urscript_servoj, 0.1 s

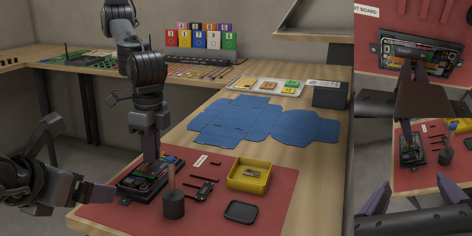R joints -11 40 -13 86 -72 7 168, 272 -216 103, 0 82 -57, 100 0 -1, 90. L joints -7 6 -47 94 10 -85 37, 270 8 54, 0 0 -100, 0 -100 0, 11. Torso joints 707. Base. Camera 641 -583 426, -42 83 -37, 89 45 -2
servoj([-0.1856, 0.6958, -0.2198, 1.4978, -1.2564, 0.1138, 2.9331]) # right
rq_move(12) # right
servoj([-0.1193, 0.1084, -0.8217, 1.6339, 0.1731, -1.4759, 0.6541]) # left
rq_move(225) # left
set_torso([0.707])
set_base([0.000, 0.000, 0.0000])

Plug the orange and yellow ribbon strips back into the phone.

servoj([-0.1162, 0.1000, -0.8197, 1.6067, 0.1714, -1.4563, 0.6533]) # left
rq_move(255) # left
